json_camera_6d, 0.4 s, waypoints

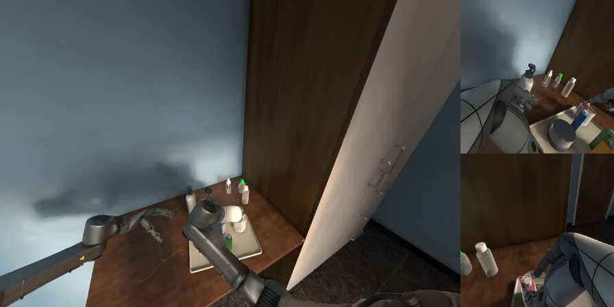R 15 279 747, 0 40 92, 100 2 -1, 14, tips 15 29 134, 16 72 135, 7 48 79, -11 44 71. L -273 310 676, 81 54 20, -10 48 -87, 104, tips 9 10 133, 25 -112 135, 6 -113 135, -11 -113 131. Base. Camera 742, 0 -87 -48
{"right": {"position": [0.015, 0.279, 0.747], "rotation": [0.023, -0.915, 0.402, 1.000, 0.020, -0.011], "gripper": 0.014, "thumb": [0.015, 0.029, 0.134], "index": [0.016, 0.072, 0.135], "middle": [0.007, 0.048, 0.079], "ring": [-0.011, 0.044, 0.071]}, "left": {"position": [-0.273, 0.310, 0.676], "rotation": [0.572, -0.690, -0.443, -0.101, 0.477, -0.873], "gripper": 0.104, "thumb": [0.009, 0.010, 0.133], "index": [0.025, -0.112, 0.135], "middle": [0.006, -0.113, 0.135], "ring": [-0.011, -0.113, 0.131]}, "base": [0.000, 0.000, 0.000]}

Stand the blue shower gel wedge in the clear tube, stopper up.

{"right": {"position": [-0.027, 0.305, 0.694], "rotation": [-0.197, -0.830, 0.521, 0.974, -0.107, 0.198], "gripper": 0.015, "thumb": [0.015, 0.029, 0.134], "index": [0.016, 0.072, 0.135], "middle": [0.007, 0.048, 0.080], "ring": [-0.011, 0.044, 0.071]}, "left": {"position": [-0.273, 0.310, 0.675], "rotation": [0.573, -0.689, -0.443, -0.101, 0.477, -0.873], "gripper": 0.104, "thumb": [0.009, 0.010, 0.133], "index": [0.025, -0.112, 0.135], "middle": [0.006, -0.113, 0.135], "ring": [-0.011, -0.113, 0.131]}, "base": [0.000, 0.000, 0.000]}
